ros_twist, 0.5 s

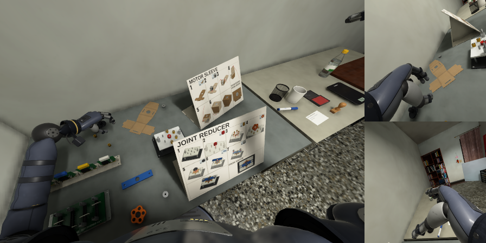R 470 -467 585, 91 -5 -40, 8 -95 31, 96, tips 15 -12 123, 21 106 124, 4 106 125, -13 107 122, -28 104 102. L 524 331 138, 28 -18 -94, -83 45 -33, 35, tips 15 -22 124, 24 -72 126, 6 -72 125, -10 -40 66, -22 -39 59. Base. Camera 125 -5 654, 62 -4 -79, -6 -100 0

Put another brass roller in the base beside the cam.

right_twist: {linear: {x: 0.000, y: 0.000, z: 0.000}, angular: {x: 0.00, y: 0.00, z: 0.00}}
right_gripper: {position: 0.096}
right_thumb: {thumb_x: 0.000, thumb_y: 0.000, thumb_z: 0.000}
right_index: {index_x: 0.000, index_y: 0.000, index_z: 0.000}
right_middle: {middle_x: 0.000, middle_y: 0.000, middle_z: 0.000}
right_ring: {ring_x: 0.000, ring_y: 0.000, ring_z: 0.000}
right_little: {little_x: 0.000, little_y: 0.000, little_z: 0.000}
left_twist: {linear: {x: 0.041, y: 0.192, z: -0.092}, angular: {x: 0.13, y: 0.28, z: 0.46}}
left_gripper: {position: 0.036}
left_thumb: {thumb_x: 0.000, thumb_y: 0.000, thumb_z: 0.000}
left_index: {index_x: 0.000, index_y: 0.000, index_z: 0.000}
left_middle: {middle_x: 0.000, middle_y: 0.000, middle_z: 0.000}
left_ring: {ring_x: 0.000, ring_y: 0.000, ring_z: 0.000}
left_little: {little_x: 0.000, little_y: 0.000, little_z: 0.000}
cmd_vel: {linear: {x: 0.000, y: 0.000}, angular: {z: 0.000}}
